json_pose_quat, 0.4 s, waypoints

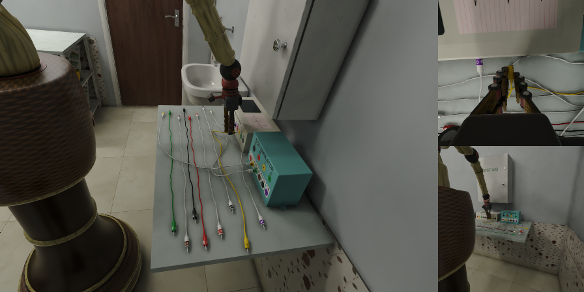R 733 -88 65, 13 -5 -99, -34 -94 0, 11. Base. Camera 207 -769 604, 46 66 -60, 86 -50 11
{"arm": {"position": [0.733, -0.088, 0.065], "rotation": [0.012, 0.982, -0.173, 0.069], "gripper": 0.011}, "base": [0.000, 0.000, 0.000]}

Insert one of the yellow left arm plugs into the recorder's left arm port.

{"arm": {"position": [0.742, -0.091, 0.066], "rotation": [0.011, 0.982, -0.177, 0.072], "gripper": 0.000}}
